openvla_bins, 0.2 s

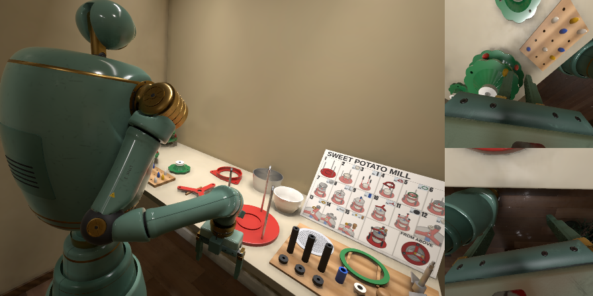R -15 334 611, -11 94 32, 90 23 -37, 110. L -388 -35 1104, -11 94 32, -18 29 -94, 24. Base. Camera 508, 11 -94 -32

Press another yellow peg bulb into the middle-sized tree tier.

128 128 128 128 128 128 255 130 156 108 132 102 119 56 128 128 128
